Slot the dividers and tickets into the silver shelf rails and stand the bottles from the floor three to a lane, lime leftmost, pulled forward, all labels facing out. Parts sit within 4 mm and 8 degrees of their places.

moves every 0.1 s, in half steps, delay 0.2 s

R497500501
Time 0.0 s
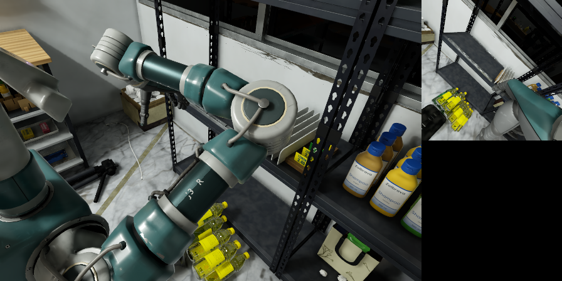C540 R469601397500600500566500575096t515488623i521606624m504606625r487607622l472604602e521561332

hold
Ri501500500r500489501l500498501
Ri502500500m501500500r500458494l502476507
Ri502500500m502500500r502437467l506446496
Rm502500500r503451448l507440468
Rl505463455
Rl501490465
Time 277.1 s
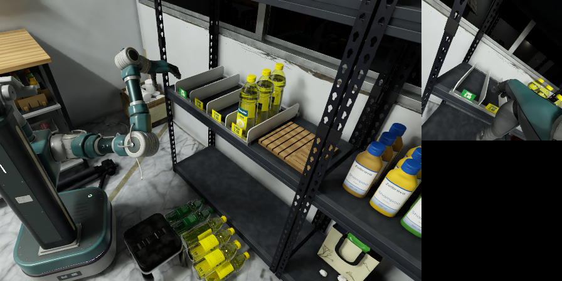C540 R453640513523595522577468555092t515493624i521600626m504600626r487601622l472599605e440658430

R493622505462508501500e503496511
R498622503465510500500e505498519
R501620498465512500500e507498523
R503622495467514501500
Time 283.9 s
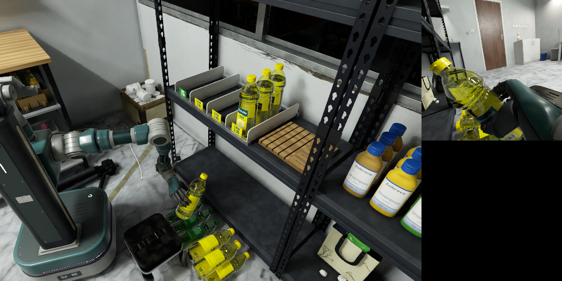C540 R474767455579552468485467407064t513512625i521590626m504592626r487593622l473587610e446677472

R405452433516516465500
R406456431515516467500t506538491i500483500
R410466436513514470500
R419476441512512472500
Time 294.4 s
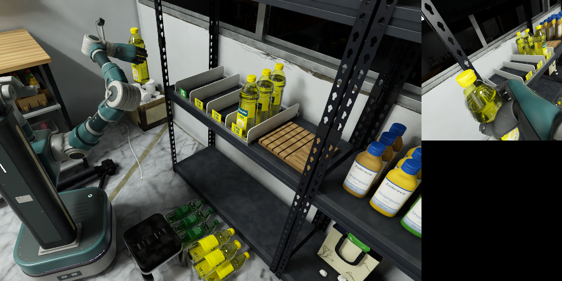C540 R418616552519547586598500478061t515509625i520584625m504585625r487581621l472582609e424624451

R579480412500508500500
R580492410500510500500
R580500410501512498500
R580502410501514498500
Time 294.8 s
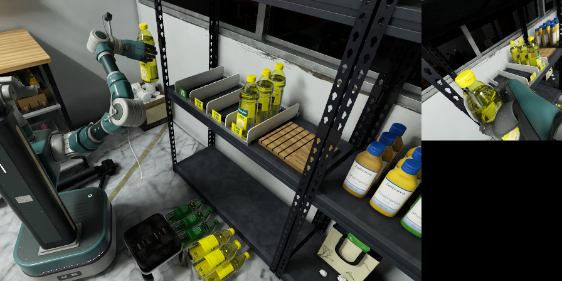C540 R435611533523547585596500474061t515509625i520584625m504585625r487581621l472582609e431634438

R582502411500514500500
R583502414500512500500
R583502417501512498500e510558455
R585502418501514498500
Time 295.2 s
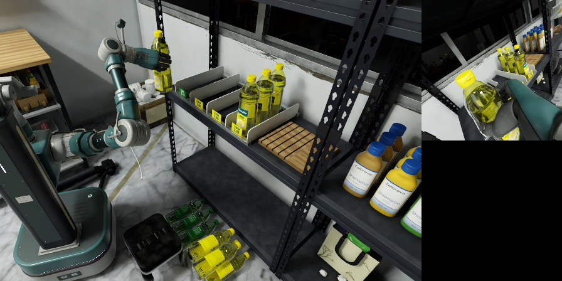C540 R454613514531547583594500465060t515509625i520584625m504585625r487581621l472582609e434647425

R589504422500514500500
R592502426500512500500e503544471
R595502433500512500500e515552495
R600502440501512498500e514540504
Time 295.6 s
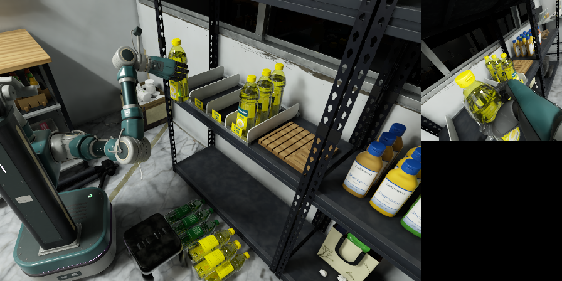C540 R474615496538547579590500456060t515509625i520584625m504585625r487581621l472582609e434657418

R606504458500512500500e510526506
R609500476501512498500
R608498514501508498500
R602498548
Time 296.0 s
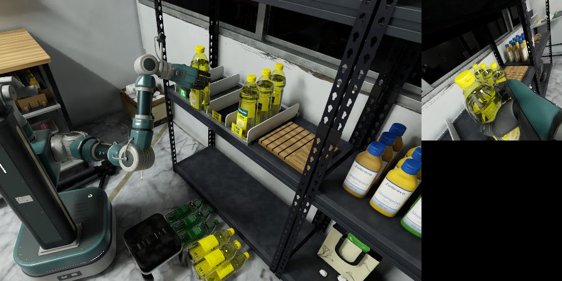C540 R495616486544547576586501450060t514509625i520584625m504585625r487581621l472582609e436663418

R594500573
R591502581501502498500
R588510584t507536493r499495500
R584516582
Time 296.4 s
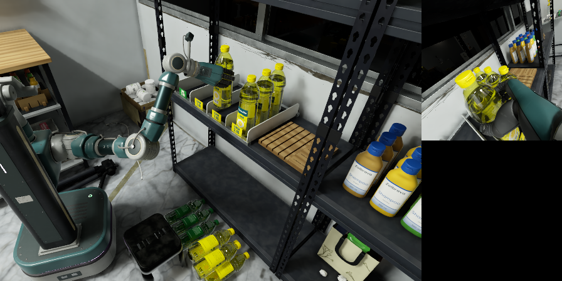C540 R518618495546547575585501448060t514509625i520584625m504585625r487582621l472582609e440659428

R580524577
R572530570
R561532559
R547530546
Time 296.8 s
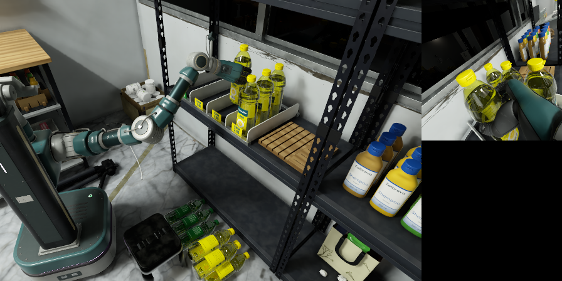C540 R540624513546547575585500448060t516509625i520584625m504584625r486581621l472582609e442653450

R530524532
R517516519t504536493i500479497
R506506510
R500500504
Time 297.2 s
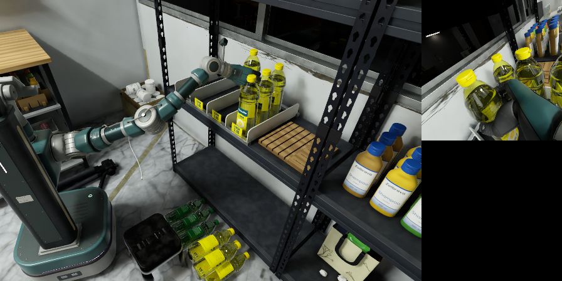C540 R548631520546547575585500447060t516509625i520584625m504584625r486581621l472582609e442652460

R496496502
hold
hold
hold
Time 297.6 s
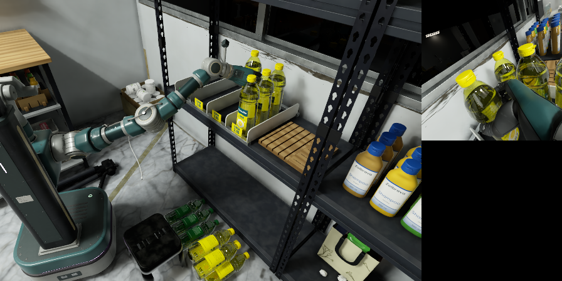C540 R549632521546547575585500447060t515509625i520584625m504584625r486581621l472582609e442652462

hold
hold
R491494495
hold
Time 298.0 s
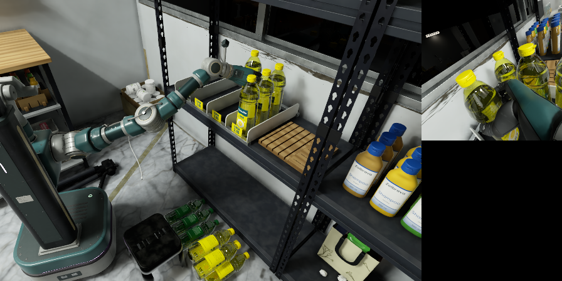C540 R549632521546547575585500447060t515509625i520584625m504584625r486581621l472582609e442652462

R493494496
hold
hold
R499500502498498499500
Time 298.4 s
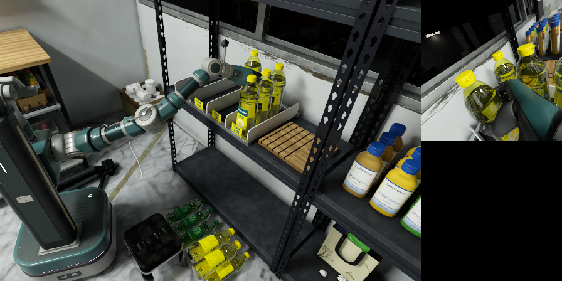C540 R549632521546547575585500447060t515509625i520584625m504584625r486581621l472582609e442652462

R504504505t504536493r501495500
R507510504497498498500
R503510502497496498500
R500510500
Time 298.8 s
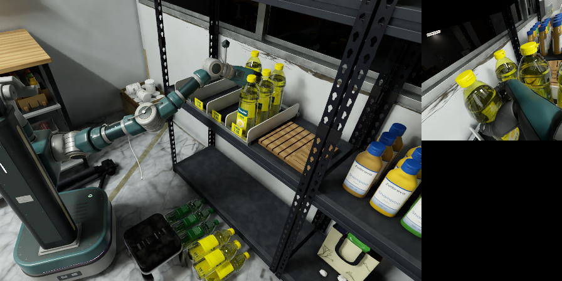C540 R550633522546548575586499448060t515509625i520584625m504584625r486581622l472582609e442652464

R497508498
R494506499
R494506499t503528496i501484498m501492498r500496500
Rt501509500i500495500m500497500r500499500
